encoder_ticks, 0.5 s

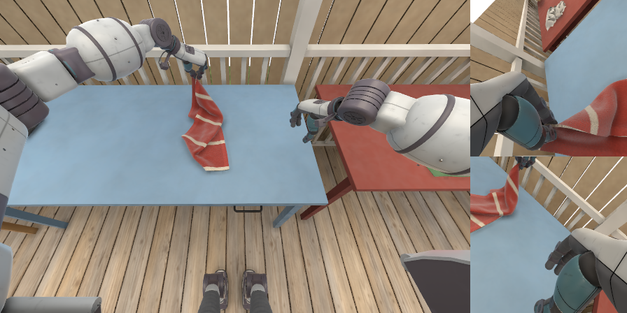R joints 58 69 -58 128 47 -62 43, 569 -247 993, 0 0 -100, 95 31 0, 59, tips 21 19 153, 30 98 154, 6 98 155. L joints 90 38 -84 71 95 -44 -56, 897 176 1005, 37 10 -93, -26 96 0, 0, tips 21 -47 153, 30 -62 155, 6 -61 154. Torso joints 540. Base. Head 0 58. Camera 134 0 1503, 53 0 -85, 0 -100 0
2711,2829,1383,3507,2582,1347,2540,59,21,19,153,30,98,154,6,98,155,3071,2483,1098,2858,3133,1543,1408,0,21,-47,153,30,-62,155,6,-61,154,540,0,0,2048,2049,2708

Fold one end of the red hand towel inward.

2704,2697,1359,3536,2467,1218,2646,55,22,20,153,30,96,154,6,96,155,3070,2482,1098,2858,3133,1543,1408,0,26,-83,136,28,-36,142,7,-50,148,540,0,0,2048,2049,2708
